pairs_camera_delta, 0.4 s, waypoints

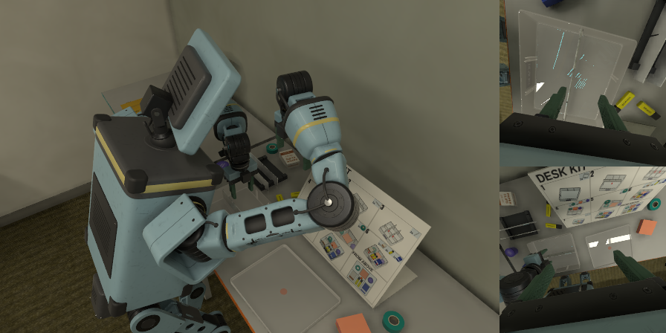R 121 -35 1007, 6 76 65, 53 52 -67, 110. L -27 89 1292, 5 76 64, 85 -37 37, 60. Base. Camera 1012, -6 -76 -65

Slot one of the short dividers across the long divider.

R: position x=+1 y=+0 z=+1 rotation rx=-0.1 ry=+0.0 rz=+0.0 | L: position x=+90 y=-103 z=+84 grip=+4 | base forward=+0 left=+0 turn_left=+0.0
